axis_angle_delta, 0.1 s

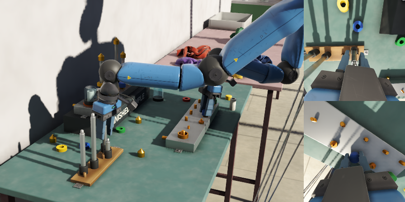R 404 3 58, 11 10 -99, 67 -75 0, 29. L 664 393 80, 14 -3 -99, -20 -98 0, 31. Base. Camera 109 1485 655, 31 -88 -35, -94 -35 3

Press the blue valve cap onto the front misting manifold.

right position: 0.0 0.0 0.3; rotation: -0.88 0.35 0.31 0.2; gripper: 1.6
left position: 0.0 0.0 -0.8; rotation: 0.43 -0.87 -0.24 0.2
base: 0.0 0.0 0.0
